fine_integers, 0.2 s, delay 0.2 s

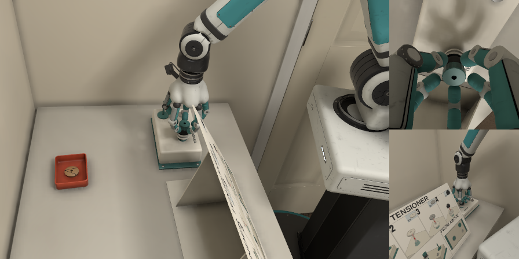R 500 -2 894, -1 0 -100, -97 25 1, 37, tips 0 -26 146, 25 -8 146, 16 21 147, -15 22 147, -26 -8 146. Base. Camera 485 765 1550, -1 -75 -66, -99 -9 12
50035,-233,89380,19260,-24785,-88,3716,0,-2648,14645,2540,-843,14635,1581,2147,14684,-1534,2172,14666,-2557,-828,14632,0,0,0

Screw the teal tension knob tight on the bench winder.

50059,-255,89367,19190,-24877,-42,2519,0,-2023,14646,2047,-609,14641,1178,1535,14694,-1156,1613,14674,-2041,-692,14640,1,-1,0
